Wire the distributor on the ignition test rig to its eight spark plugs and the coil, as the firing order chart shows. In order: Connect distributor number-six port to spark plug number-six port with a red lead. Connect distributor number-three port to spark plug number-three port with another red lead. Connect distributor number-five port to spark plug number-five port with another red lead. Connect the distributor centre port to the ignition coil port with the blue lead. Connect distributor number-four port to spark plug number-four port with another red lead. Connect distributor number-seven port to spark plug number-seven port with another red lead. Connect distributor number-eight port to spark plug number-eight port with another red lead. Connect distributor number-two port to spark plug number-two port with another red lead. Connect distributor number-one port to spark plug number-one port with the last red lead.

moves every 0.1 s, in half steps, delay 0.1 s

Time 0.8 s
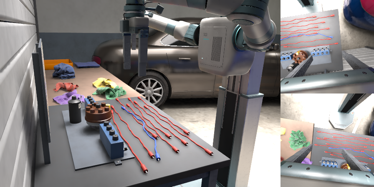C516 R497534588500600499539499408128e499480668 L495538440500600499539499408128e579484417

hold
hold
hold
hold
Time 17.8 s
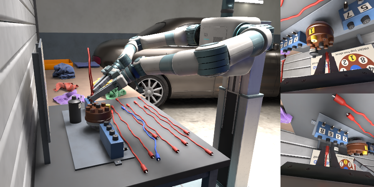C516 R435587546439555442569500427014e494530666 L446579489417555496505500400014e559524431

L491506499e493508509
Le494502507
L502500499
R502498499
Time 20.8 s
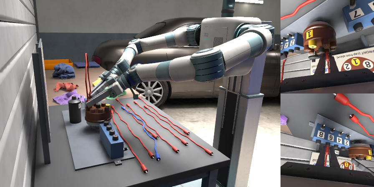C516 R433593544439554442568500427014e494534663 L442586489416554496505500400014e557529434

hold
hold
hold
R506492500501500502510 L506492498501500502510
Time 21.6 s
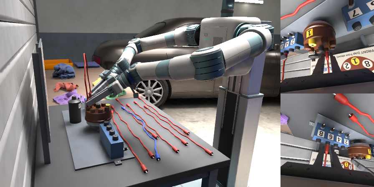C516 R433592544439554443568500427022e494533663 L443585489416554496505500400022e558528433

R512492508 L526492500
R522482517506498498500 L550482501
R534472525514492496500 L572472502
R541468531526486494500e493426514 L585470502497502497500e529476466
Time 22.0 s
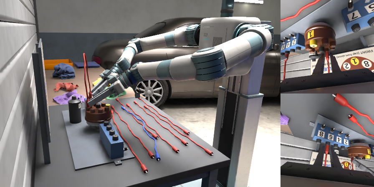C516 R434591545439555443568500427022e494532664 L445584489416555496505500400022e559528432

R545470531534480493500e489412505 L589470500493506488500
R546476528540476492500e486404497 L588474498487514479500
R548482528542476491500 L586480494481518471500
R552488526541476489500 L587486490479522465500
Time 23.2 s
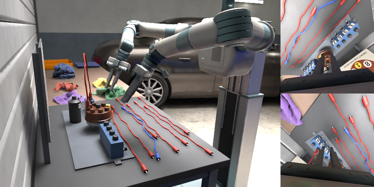C516 R457586557465589470590524464022e489501658 L485580483447585496470477407022e570498421

R555514508541476489500e478462425 L577524462475526461500
R555514508541476489500 L575524462477526460500
R555516508541476489500 L575524460477526460500
R555514508539476490500 L575524460476524462500
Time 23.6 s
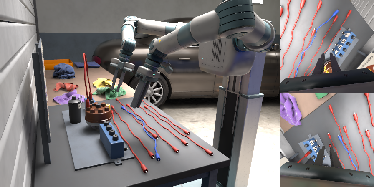C516 R466589558472595487595526483022e486495647 L497584477466594491452474416022e570492422

R556516509540478492500 L575524462476524462500
R554516510540478492500 L575524462476524462500e482484518
R554518510542478491500 L575524462475524461500
R552520511541476489500 L575524460475524461500
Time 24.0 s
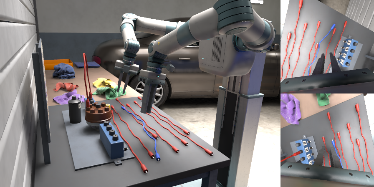C516 R474592560477597505597523501022e483492634 L509589471484597482436476427022e569490423

R550524512541476489500 L575526460475526461500
R547526513539476490500 L573528461476526462500
R544532517540476492500 L571532462476526462500
R536536520540476492500 L568538461476524462500
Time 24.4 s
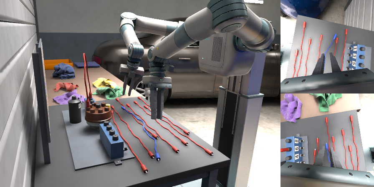C516 R482595561480595525597516518022e482492619 L521593465502595470422483440022e566489426

R530542520542476491500 L561544460476524462500e463546526
R517544521537480491500e502534417 L553550461477522464500e468562517
R509544522531484491500 L541554463481520471500
R502538521522488495500 L528554469487514479500e483564507
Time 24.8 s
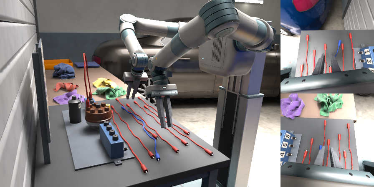C516 R487602565480588543594506534022e482497605 L531600459516589457412493453022e561494430

R501532517 L520546475e497564497
R499522513 L511534485e506558489
R499512507 L507518491
hold
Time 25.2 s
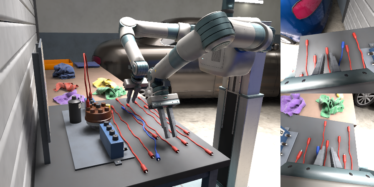C516 R487608567479584550592500539022e482501599 L534608454522584451409500459022e560504429

hold
hold
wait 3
R502498504 L500498504
hold
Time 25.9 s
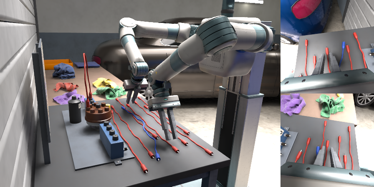C516 R487609568479584550592500539022e482501600 L535609453522584451409499459022e561506428

hold
R501500502
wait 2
R498504510 L506504493497500499500
R493508520e496522521 L508508484
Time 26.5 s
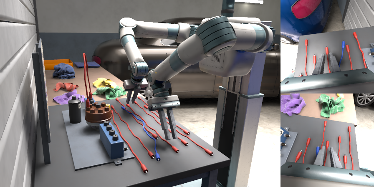C516 R486609568479584550592500539022e482502600 L534609454522584451409499459022e560506428

R487514536e493536542 L515514472499502498500
R483520544e493536551 L518516465
R485524543500500500500e495534545 L518522465
R490526534e497524529 L514524470
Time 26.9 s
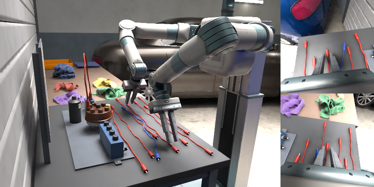C516 R484611572479584550592500539022e481505605 L536611450522584450409500460022e562506427

R496526521 L509526481e509528490
R498522512e498514505 L504522490e506534493
R502518506e498522501 L503518497e507538495
R502512504e500524504 L502510499498500501500e507532495
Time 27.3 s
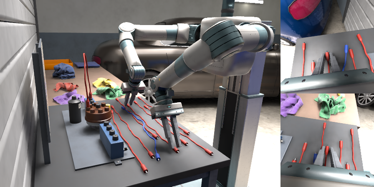C516 R483615576479584550592500539022e480509609 L538615446522584450408500460022e565510424

R503506501e500522504 Le504526498
L503502501
hold
hold
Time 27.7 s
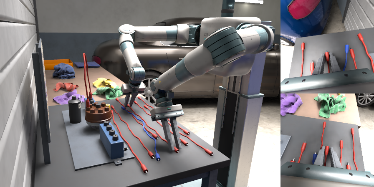C516 R483617577479584550592500539022e480511610 L538617446522584450408500460022e566514423

hold
R501502502500500500478 L501500502500500500478
hold
hold
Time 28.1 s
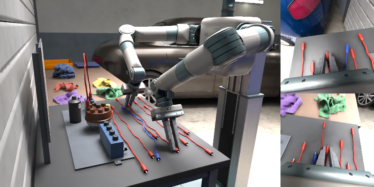C516 R483617577479584550592500539014e480511610 L538617446522583449408500460014e566514423

L500500500
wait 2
R500484500 L500488500
R501464497498500501500 L502476499501500502500
R503440492488506503500 L501460502506494510500
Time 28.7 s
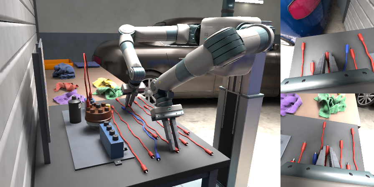C516 R483616577479584550592500539014e480511610 L538616446522583450408500460014e566514423

R507426486476514505500 L500448506513486521500
R505418481464522508500 L498440505519480531500
R503418477461524510500 L497438503523476536500
R497420471456526509500 L494440496524476538500
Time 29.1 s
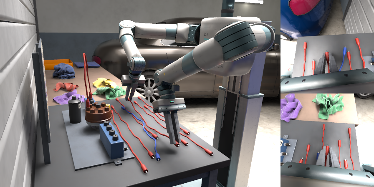C516 R483605574480589540595507531014e480504617 L537609447515589457412492453014e572509419

R492426464456526509500 L490440491524474538500
R489432457456526509500e512470566 L485442489524474538500
R486440452456526509500e512474556 L479444487524474538500
R484448446456524509500 L477448486524476538500
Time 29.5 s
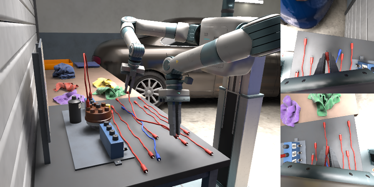C516 R482593568480596521597518514014e482498631 L536599445501595470422482439014e588504409

R482454440456524509500 L472450484524476538500
R481460432454524510500 L463452485524476538500e580496473
R482464425455526512500 L458456487524474538500e570498480
R486468415455526512500 L449460493524474538500
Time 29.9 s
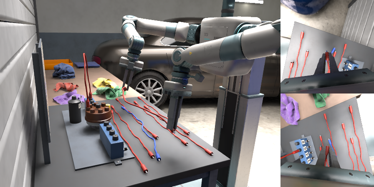C516 R480587560477597503597523498014e483495638 L531592443486597481434477428014e603503403

R491468406456526509500 L444464501524474538500
R495468398456524509500 L438468508522476538500
R496468391454524510500e491522467 L434470514522476538500
R499470388454524510500e488526462 L432474518523476540500
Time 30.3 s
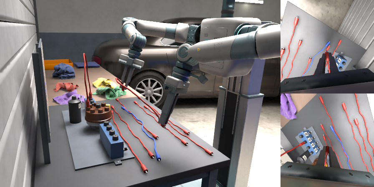C516 R478581543470593481593525475014e483498637 L521586442466594491453475416014e612504401

R498470386454524510500e488532451 L429474521525476539500
R494472386454526510500e489538446 L429478521525474539500
R488476388455526512500 L430480518524474538500
R480480394455526512500 L431484516524474538500
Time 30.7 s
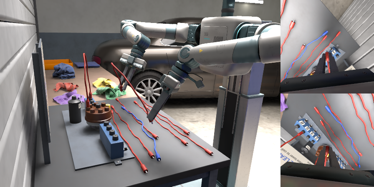C516 R477577527462586466588523459014e481502630 L511583445450586496468477408014e614507401

R474482400455524512500 L433486510525476539500
R465486411454524510500 L434492508523476540500
R456492419454524510500 L438496502523476540500
R448498426454524510500 L438502502522476538500
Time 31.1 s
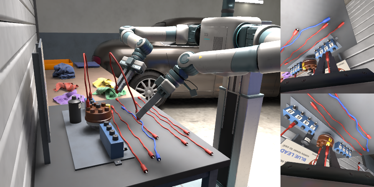C516 R472574508451572451579514440014e480512622 L498581446431573498488486402014e614514401

R441504431457524511500e507584469 L437506500522476538500
R430510430465520510500e507570460 L431512500519480531500
R419516425473514509500e508556451 L425516501514486522500
R417520426484508504500e507536443 L424520499508492514500
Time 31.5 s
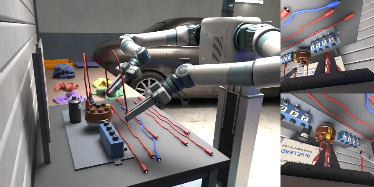C516 R463575496441558444570503429014e481524616 L488582445419558496502497400014e613525402

R422526433493504503500e507526443 L430522499
R439524447e505516450 L448522500
R458522466 L464516502
R478514483 L482510503
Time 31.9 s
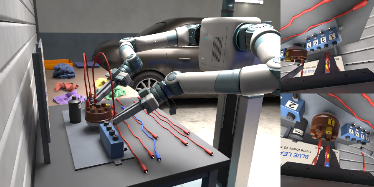C516 R452579485439554443568500427014e482529607 L478586445417555496505500400014e605531405

hold
hold
hold
hold
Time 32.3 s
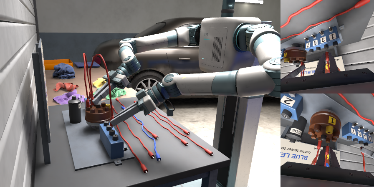C516 R449581483438554443568500427014e483530605 L475588445416555496505500400014e603532406

hold
hold
R500498504
hold
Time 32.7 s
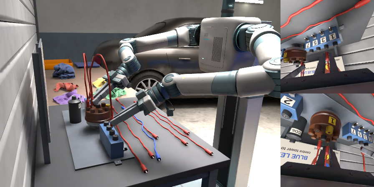C516 R449581483438554443568500427014e483530605 L475588445416555496505500400014e603532406

hold
R500502504 L501502502
R500506504 L501506502
R500510504 L501512502
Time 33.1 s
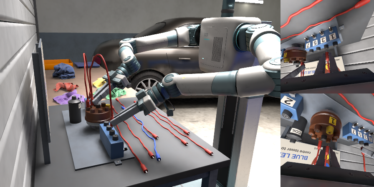C516 R448581483438554443568500427014e483530605 L475588445416555496505500400014e603532406

R500512504 L501512502
R502512504 L501512502
R502514504 L501514502
R503524503502500499500 L502524504499500498500
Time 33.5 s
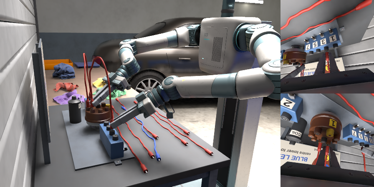C516 R448583483438554443568500427014e483532606 L475590444416555496505500400014e603533406

R503538503503500497500 L503536503498500496500e488510507
R504552505504500494500 L505548502499500492500
R502562506507500491500 L505556502500500489500
R503562507 L505552502
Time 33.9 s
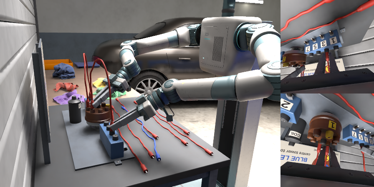C516 R448585483438552442568500427014e484534605 L475593445416554495505499400014e603535407

R502558506e502506488 L505550502
R502534506508500492500e499496492 L504534500501500491500
R502516504504500494500e497490497 L503516501501500493500
R502504504505500496500 L503504501
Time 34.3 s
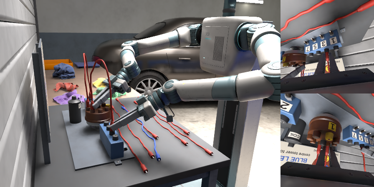C516 R448586483438552442568500427014e484535605 L475593445415553495505499400014e602536407

R500496504503500497500 L503496501500500496500
R500494504 L503494501
hold
hold
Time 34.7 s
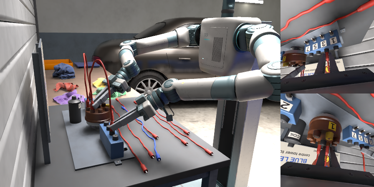C516 R448586483439554442569500427014e483534606 L475593445416555496505500400014e603535406

hold
R500494506500502500510 L503494503500500500510
R500494506500502500508 L503494503500500500508
hold
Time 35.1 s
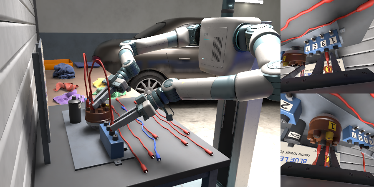C516 R448586483439554442568500427024e483533606 L475592444417555496505500400023e603534406

hold
R503498503
R513492510 L507494501
R524486522 L517488504
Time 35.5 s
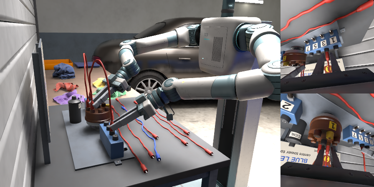C516 R448585483439554443568500427022e483533606 L475592445417555496505500400022e603534406

R539476538 L529480503495504493500
R550472548e495484539 L537476506490510487500
R553470554510494498500e492464538 L539474505485516478500
R551474555522486495500e489440531 L538476504480520472500
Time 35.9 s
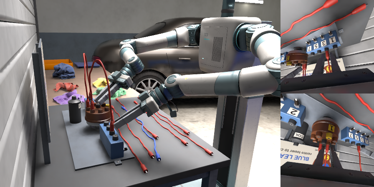C516 R454582489439554443568500427022e483532610 L479589445419558497502497400022e605531405

R547478556534480493500e487418527 L539480505478522468500
R543486558539476490500e489414522 L538484504477524464500
R539490562544476491500e492414518 L542486507477524464500
R534494566544474491500e495416515 L542488507477526464500
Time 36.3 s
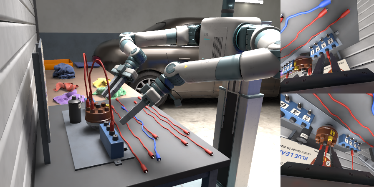C516 R462579498446566447576510435022e481521615 L485587445430571498488486402022e604519404

R528500568546474490500e496442510 L542492508477524464500e465432510
R525506570543474489500e501430513 L542496508477524464500e471456508
R520512570543476489500 L541498509477524464500e459446517
R514516570543476489500 L541504509477524464500e453450522
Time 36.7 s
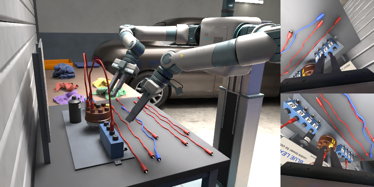C516 R466579508457580458585520451022e480510618 L492586446445583497471477407022e600508404

R511520569543476489500 L539508510477524464500e451452523
R507522569543476489500 L538510508477524464500
R506522567543476489500 L536514509477524464500
R506524567544474491500 L536516509477524464500
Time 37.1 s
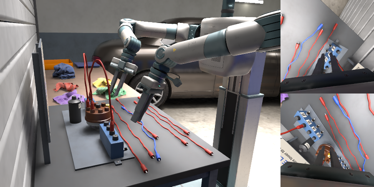C516 R467582519466590473591525468022e481501619 L498587447461592492454474415022e593501407

R507524569546474490500 L536520509477524464500
R505524569544474491500 L536520509477524464500
R504524568544476491500 L534522508477524464500
R504524568544476491500 L531524507477524464500
